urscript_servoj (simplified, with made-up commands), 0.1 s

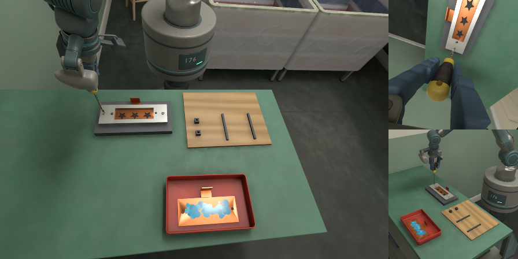R joints 47 28 96 -16 56 73, 378 -453 187, -15 -16 -98, 93 -37 -8, 30. Torso joints 144. Base. Camera 818 -426 604, -41 33 -85, 47 88 11
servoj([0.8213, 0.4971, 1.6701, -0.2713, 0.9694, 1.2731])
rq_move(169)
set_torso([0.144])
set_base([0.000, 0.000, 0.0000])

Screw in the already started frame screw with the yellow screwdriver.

servoj([0.8347, 0.4289, 1.7808, -0.2431, 0.8222, 0.7559])
rq_move(193)
set_base([0.000, 0.000, 0.0002])
